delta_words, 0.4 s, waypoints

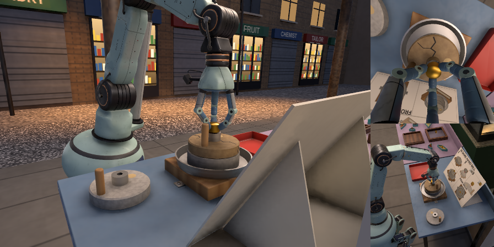R 79 150 592, 0 100 0, 91 0 42, 25, tips 0 -19 147, 22 11 146, -16 10 145. Base. Camera 1118, 0 24 97, 100 -1 0

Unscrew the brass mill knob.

R up 1 away 4 ccw 51 close 15t500520490i478482486m520493489 B500500500
